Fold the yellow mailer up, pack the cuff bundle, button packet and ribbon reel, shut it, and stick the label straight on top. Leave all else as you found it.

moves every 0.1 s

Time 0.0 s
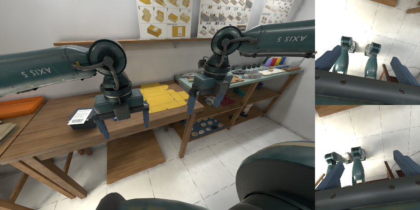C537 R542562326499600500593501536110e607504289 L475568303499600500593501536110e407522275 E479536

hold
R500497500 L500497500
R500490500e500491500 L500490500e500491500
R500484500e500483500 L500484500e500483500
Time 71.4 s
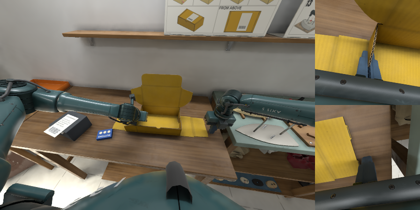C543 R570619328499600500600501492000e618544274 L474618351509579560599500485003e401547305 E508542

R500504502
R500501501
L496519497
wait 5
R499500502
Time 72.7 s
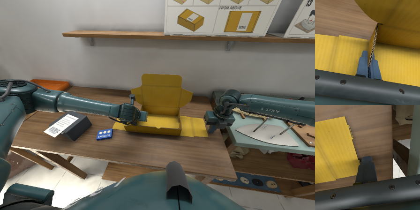C543 R569619328499600500600501492000e617544274 L474618351509579560599500485003e401547305 E508542

R497501502
R497501502
R497501501
R497501501
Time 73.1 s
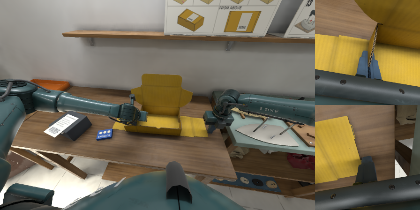C543 R568619328499600500600501492000e617544275 L474618351509579560599500485003e401547305 E508542

R497501501
R497501501
R497501501
R496501501
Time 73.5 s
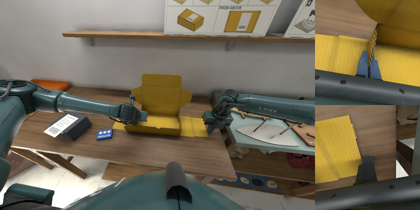C543 R567619328500600500600500492000e616544275 L474618351509579560599500485003e401547305 E508542

R500501501
hold
hold
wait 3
R500502501
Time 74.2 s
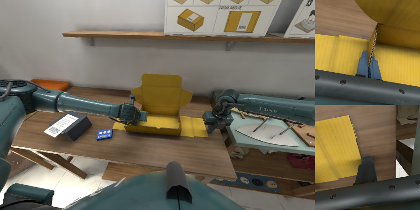C543 R567619328500600500600500492000e617544275 L474618351509579560599500485003e401547305 E508542

R500503501499500499500
R499503501
R497502502
R497499502500499499500
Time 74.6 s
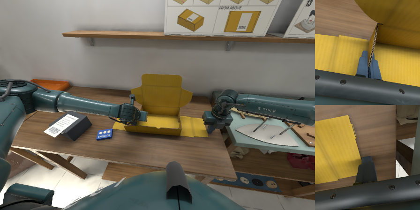C543 R567619328501600500600499492000e616544276 L474618351509579560599501485003e401547305 E508542

R497496502500499497500
R496493502499500495500
R495491502499500494500
R494489502500500493500
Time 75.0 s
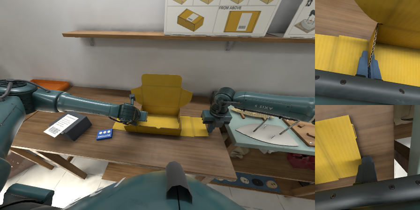C543 R567617328508600499599492492000e614542278 L474618351509579560599501485003e401547305 E508542

R493487502500499492500
R491486502499499491500
R489487503499500490500
R488487503499500489500
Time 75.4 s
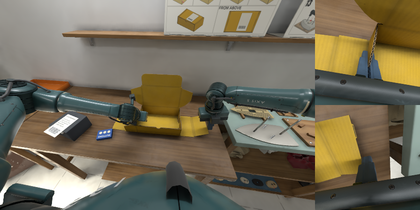C543 R565611328522597497597477492000e608539284 L474618351509579560599501485003e401547305 E508542

R486487503499499489500
R484488503499499489500
R485490503500500491500
R489495503500500495500
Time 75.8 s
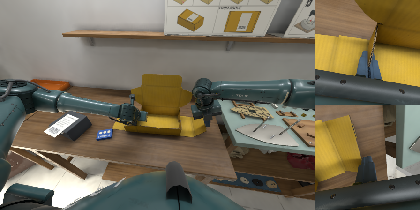C543 R560605328539592496592461492000e599535290 L474618351509579560599501485003e401547305 E508542

hold
hold
R497503502
R499503502
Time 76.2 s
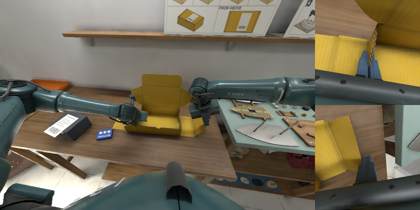C543 R560604329540591496591459492000e598535291 L474618351509579560599501485003e401547305 E508542

R511504501
R524505500
R531505499500500503500
R529507499500500506500
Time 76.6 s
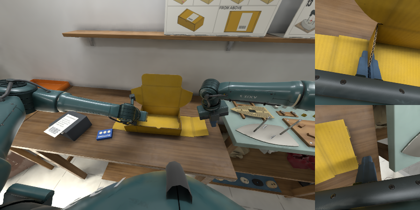C543 R570606328537593496592463492000e604535287 L475618351509579560599500485003e401547305 E508542

R516512500501500515500
R503516502502500523500
R496516503502500527500
R493516503502500527500
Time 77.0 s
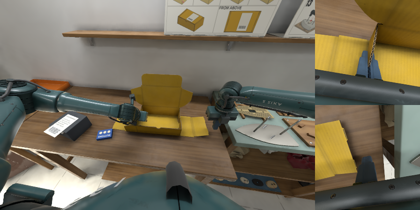C543 R571612328505600499600495492000e616540276 L474618351509579560599500485003e401547305 E508542

R492515503502500527500
R492515503502500527500
R491513503502500526500e512516480
R489511503502500524500e508514485
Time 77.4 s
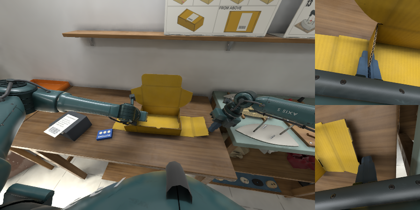C543 R568617329467594502594533493000e623547266 L474618351509579560599500485003e401547305 E508542

R486504505501500516500e502509495
R484496505e498502503
R483488506500500501500
R481484507501500500510
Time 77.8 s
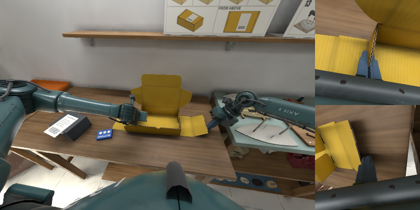C543 R562614331458591503590542493000e623549266 L474618351509579560599501485003e401547305 E508542

R481484508501500500506
R486483507501501500505
R488482508502502500500
R488482508502501500513
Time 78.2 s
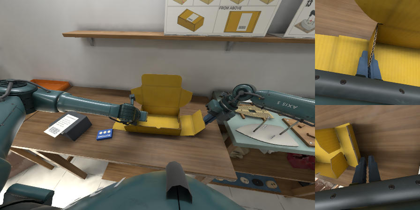C543 R557606333458591506590542493011e622546268 L474618351509579560599500485003e401547305 E508542

R488483508502501500500
R486484509503501500508
R485485509503502501500
R483486509503502502514
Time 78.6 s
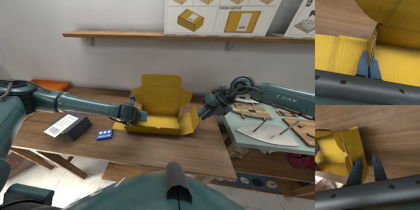C543 R551599336457590511590544493027e620544271 L474618351509579560599500485003e401547305 E508542

R481489508503501502500
R479492507502501502519e493494510
R479495506501501503500
R479498505500500504514
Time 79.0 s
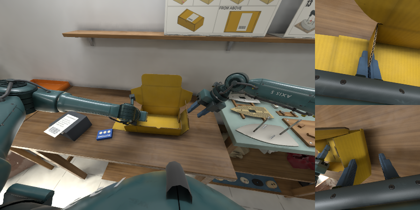C543 R542595338454588514588547493055e618542274 L474618351509579560599501485003e401547305 E508542

R478502504500500505500
R477505503500500505505
R477508503500500506500
R478510503500500506500
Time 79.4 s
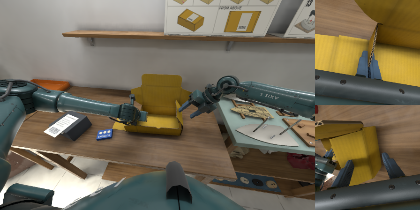C543 R534597339448584514584553494064e614545278 L474618351509579560599501485003e401547305 E508542

R481510503501501504500
R484510502
R485508502501500500500
R486508502
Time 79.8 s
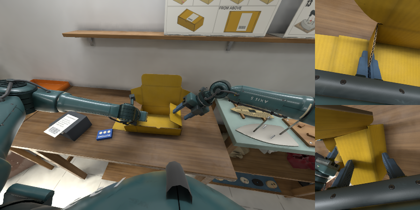C543 R527600340445582516582556494064e612547280 L474618351509579560599501485003e401547305 E508542

R490507502500500500500
hold
hold
hold
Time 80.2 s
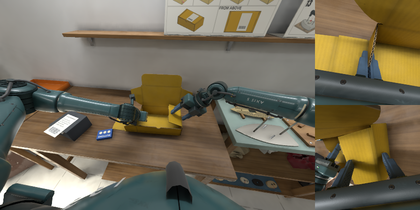C543 R525601340445582516582556494064e611548281 L474618351509579560599501485003e401547305 E508542

R498504501500500493494
R497506501500501487492
R497506502500501484500e483481516
R498506502500501484500
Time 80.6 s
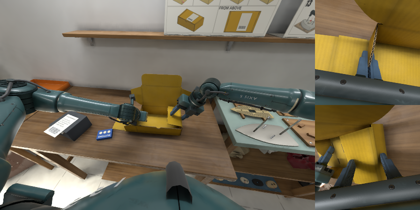C543 R524603340461590517591541493056e606543286 L474618351509579560599501485003e401547305 E508542

R498507503501501484500
R499507504502501485496
R500507505504501485500
R499507506505501485496
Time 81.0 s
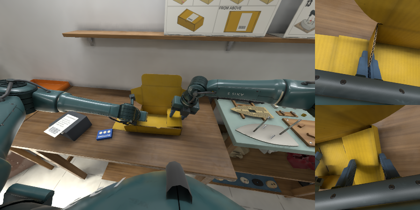C543 R524604340483596521598519493050e598537291 L474618351509579560599501485003e401547305 E508542

R500508506506501486500
R500509507508501488495
R501510508510501489500
R501511509511500490494
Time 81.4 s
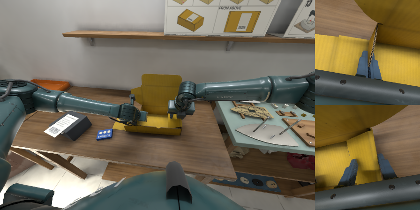C543 R525607342502594533600501492042e591534295 L474618351509579560599501485003e401547305 E508542

R503512510512500491500
R503511509512499493500
R502509507508499496500
hold
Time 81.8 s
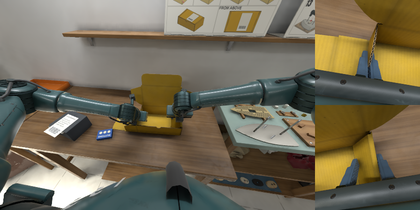C543 R526610345509588546599494492040e587534297 L474618351509579560599501485003e401547305 E508542

hold
R501502502500500500497
R501502502500500499496
R501502502499500499490
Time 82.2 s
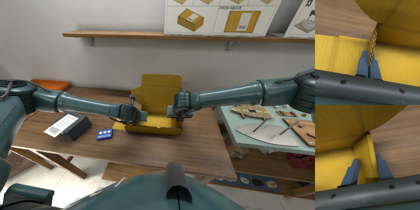C543 R527610345510588546599493492034e587534297 L474618351509579560599501485003e401547305 E508542

R499502502499500500500
R497502502500500501508
hold
hold
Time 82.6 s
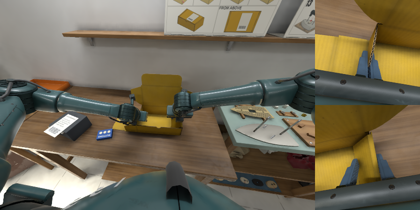C543 R527610345509588546599494492040e588534296 L474618351509579560599501485003e401547305 E508542

R503504503504499497488
R506506505509499495490
R507506506511499496480e497498501
R506504505510499498490e500501500
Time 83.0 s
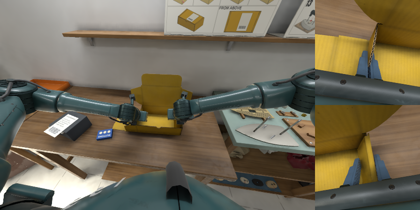C543 R529611346513581557599490492027e587534297 L474618351509579560599501485003e401547305 E508542

R506503504507499500490e505503498
R507503502505500502490
R506503502503501502490
R506504502501501501490
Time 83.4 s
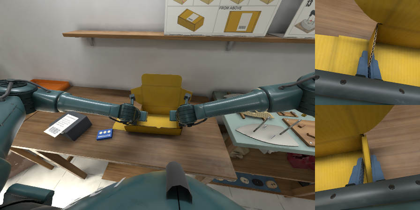C543 R530611347508577563600495493015e590535296 L474618351509579560599501485003e401547305 E508542

R504504502500501501492
R503504502500501501494
R501503502500501502495
R501503502500500502495
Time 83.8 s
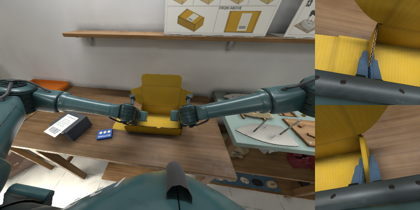C543 R530611347507577564600499491009e592536295 L474618351509579560599501485003e401547305 E508542

R501503502500499502495
hold
hold
R502507502500499501506
R502511502
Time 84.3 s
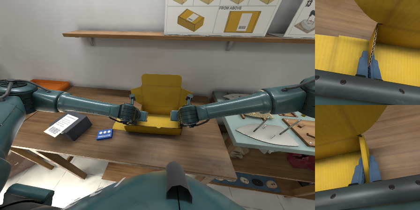C543 R530611347506576564600499491010e592536295 L474618351509579560599501485003e401547305 E508542

R502515502
R502518502499499500506
R502519501 L497520497
R502517501
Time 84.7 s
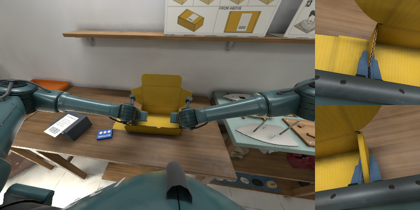C543 R530614347507576565600499491010e592539295 L474618351509579560599501485003e401547305 E508542

R502516501
R502517501
R502517501
hold
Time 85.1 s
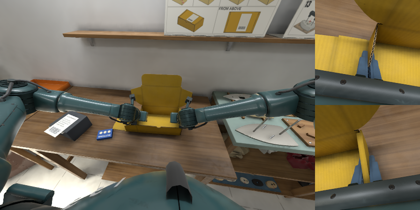C543 R530615347506577563600499491010e592539296 L474618351509579561599501485003e402547306 E508542

hold
R502513502500498500490 L496516497496500501520
R502511502 L496512497
R502508502 L496509498
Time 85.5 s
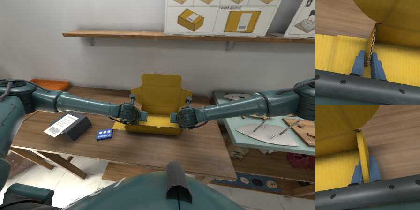C543 R530615347506578563600499491009e591539295 L475617350509580560599500484020e401547305 E508542

R502506501 L495505499
R502506501501499501500 L498500499
R502505501 L504495499
L512489499
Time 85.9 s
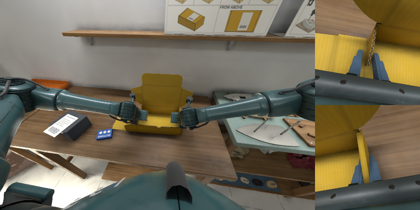C543 R531615346505578563600500491009e592539294 L475616349508581558599501485023e402545305 E508542

L515485499
L509480495500500500500
L501474492
L495472489499498499500
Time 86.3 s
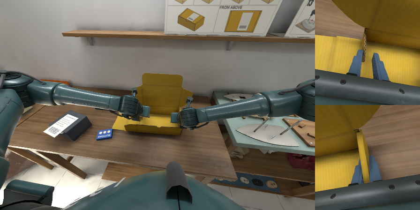C543 R531615346505578563600500492009e593539294 L478606347508581558599501485023e403542306 E508542

L492474486496493498540
L493483480491484494540
R502505501 L494492474486474489540
R506505500 L496499471483469487538
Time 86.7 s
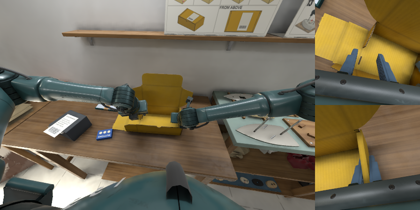C543 R531615346505578563600500492009e593539294 L475599337504588547598489514048e400538304 E508542

R511505499 L498502471482467487500e500502500
R515505498 L499503470482467487500e499502499
R517505498 L500501470482467487500
R518505497 L499502470482467486500
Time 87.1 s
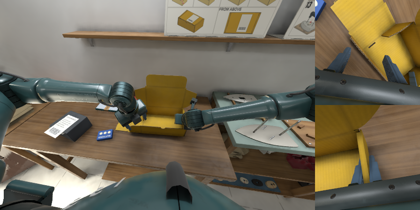C543 R536616345505578563600501492009e596539292 L475601324504597525576481562072e399541303 E508542

R518505497 L500502471482467486500
R518505497 L501501471482467486500
R517505498 L501501471482467487500
R512505498 L501504472482468487500
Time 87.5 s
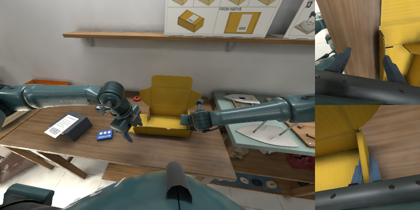C543 R542616344505578563600501492009e602538288 L475601312518598505534490593072e393545298 E508542

L502509475484470488500
L502518483489479491500e486510486
L501526490493488494500e493510491
L498527499
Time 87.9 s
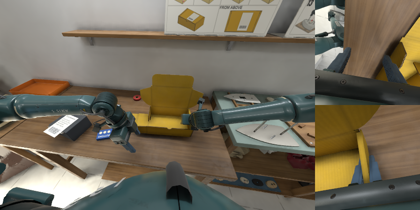C543 R543615344505578563600500492009e603537288 L476608305529596497507501600072e387548292 E508542

L496524505499499498500
L494513514500500496500
L494503521500500494503
L498498524500500494500
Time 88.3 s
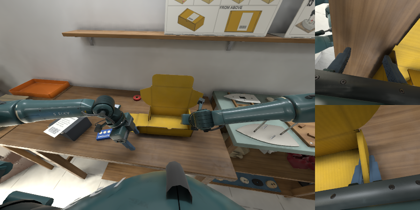C543 R543615344505578563600500492009e603537288 L473613311535593496507501600075e384550289 E508542

L503498524500500495500
L510498523
L515498521500500499492
L519498517
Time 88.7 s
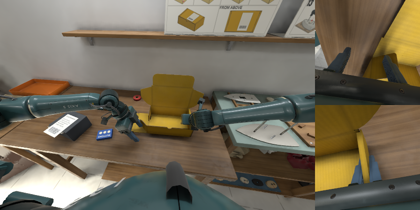C543 R543615344505578563600500491009e603537288 L478612320539592496507501600068e388551292 E508542

L520499512500500500481
L519499509
L516499508500501501488
L513500507499501501500
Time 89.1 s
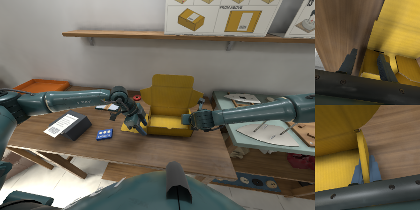C543 R543615344505578563600500492009e603537288 L485611324537593495508502600046e394552299 E508542

L512500505497501501500e513496511
L508500502e509498507
Le503501502
hold
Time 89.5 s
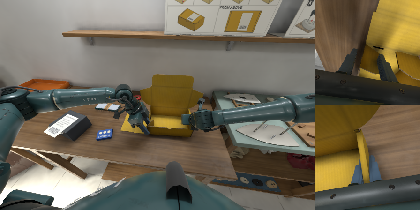C543 R543615344505578563600500492009e603537288 L487611325537593493508504600046e398552302 E508542

hold
hold
hold
L500500499
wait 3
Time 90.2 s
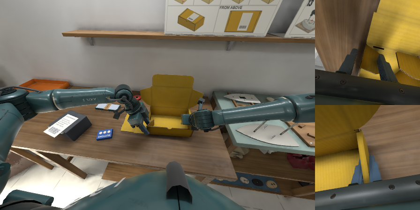C543 R543615344505578563600500492009e603537288 L487611325537593493508504600046e398552302 E508542

L509499501500500501484
L516497502500500503477
L518498500499501504500
L515500496499501503480
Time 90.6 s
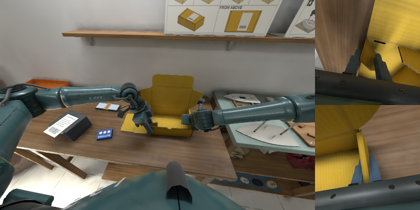C543 R543615344505578563600500492009e603537288 L492610325534594492509505599028e403551305 E508542

L510502494499501503500
L507501494
L504501496499500502500
hold
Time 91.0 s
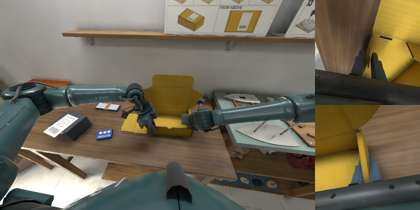C543 R543615344505578563600500492009e603537288 L495611323531595491509506599017e407551307 E508542

hold
hold
hold
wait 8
L500500501500500500511
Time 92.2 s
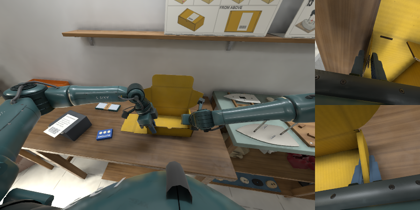C543 R543615344505578563600500492009e603537288 L495611323530595491509507599017e407551308 E508542

L499498501501500500500
L498495503503499499517
L496487505507498499500
L494478507509497499500
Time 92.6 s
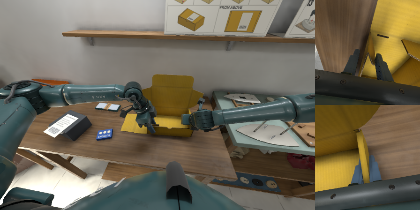C543 R543615344505578563600500492009e603537288 L494607324531595498507500600035e405550307 E508542

L492471507509499500500
L490470505507504501465e489481495
L481477507507517502500
L472488510507531504500
